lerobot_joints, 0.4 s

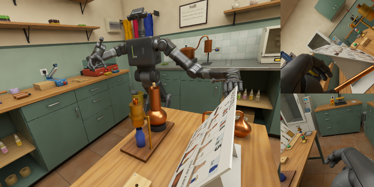R joints 74 34 -64 111 44 -67 104, 530 -3 344, 18 70 -69, 97 -25 0, 66, tips 15 6 125, 23 87 126, 6 87 125, -10 40 66, -21 39 60. L joints -5 45 50 62 106 -54 -90, 382 725 156, 67 18 -72, -74 16 -66, 25, tips 15 -27 124, 24 -66 125, 6 -67 125, -10 -40 65, -21 -39 59. Torso joints 341. Base. Camera 1107 725 446, -76 -56 -33, -56 82 -11
{"right_j1.pos": 73.5, "right_j2.pos": 34.0, "right_j3.pos": -63.8, "right_j4.pos": 110.9, "right_j5.pos": 44.0, "right_j6.pos": -67.3, "right_j7.pos": 104.0, "right_grip.pos": 69, "right_thumb_x.pos": 14.6, "right_thumb_y.pos": 6.2, "right_thumb_z.pos": 124.7, "right_index_x.pos": 23.3, "right_index_y.pos": 87.3, "right_index_z.pos": 125.7, "right_middle_x.pos": 5.8, "right_middle_y.pos": 87.0, "right_middle_z.pos": 125.2, "right_ring_x.pos": -9.6, "right_ring_y.pos": 39.9, "right_ring_z.pos": 65.8, "right_little_x.pos": -21.5, "right_little_y.pos": 38.7, "right_little_z.pos": 59.6, "left_j1.pos": -4.7, "left_j2.pos": 45.4, "left_j3.pos": 49.7, "left_j4.pos": 61.6, "left_j5.pos": 105.5, "left_j6.pos": -53.7, "left_j7.pos": -89.9, "left_grip.pos": 26, "left_thumb_x.pos": 14.6, "left_thumb_y.pos": -26.9, "left_thumb_z.pos": 124.4, "left_index_x.pos": 23.7, "left_index_y.pos": -66.0, "left_index_z.pos": 125.4, "left_middle_x.pos": 6.2, "left_middle_y.pos": -67.0, "left_middle_z.pos": 125.0, "left_ring_x.pos": -9.7, "left_ring_y.pos": -40.4, "left_ring_z.pos": 65.5, "left_little_x.pos": -21.0, "left_little_y.pos": -39.3, "left_little_z.pos": 58.9, "t1.pos": 340.6, "forward.pos": 0.0, "left.pos": 0.0, "turn_left.pos": 0.0}

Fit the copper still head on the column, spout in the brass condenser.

{"right_j1.pos": 73.5, "right_j2.pos": 34.0, "right_j3.pos": -63.8, "right_j4.pos": 110.9, "right_j5.pos": 44.1, "right_j6.pos": -67.3, "right_j7.pos": 104.0, "right_grip.pos": 69, "right_thumb_x.pos": 14.6, "right_thumb_y.pos": 6.4, "right_thumb_z.pos": 124.7, "right_index_x.pos": 23.3, "right_index_y.pos": 87.5, "right_index_z.pos": 125.7, "right_middle_x.pos": 5.7, "right_middle_y.pos": 86.8, "right_middle_z.pos": 125.2, "right_ring_x.pos": -9.7, "right_ring_y.pos": 39.9, "right_ring_z.pos": 65.8, "right_little_x.pos": -21.1, "right_little_y.pos": 39.2, "right_little_z.pos": 59.3, "left_j1.pos": -2.5, "left_j2.pos": 46.1, "left_j3.pos": 48.6, "left_j4.pos": 58.0, "left_j5.pos": 106.3, "left_j6.pos": -55.6, "left_j7.pos": -92.8, "left_grip.pos": 27, "left_thumb_x.pos": 14.7, "left_thumb_y.pos": -26.3, "left_thumb_z.pos": 124.4, "left_index_x.pos": 23.5, "left_index_y.pos": -66.7, "left_index_z.pos": 125.4, "left_middle_x.pos": 6.3, "left_middle_y.pos": -67.6, "left_middle_z.pos": 125.4, "left_ring_x.pos": -9.8, "left_ring_y.pos": -40.3, "left_ring_z.pos": 65.3, "left_little_x.pos": -20.7, "left_little_y.pos": -39.1, "left_little_z.pos": 58.7, "t1.pos": 340.6, "forward.pos": 0.2, "left.pos": -0.2, "turn_left.pos": 0.0}
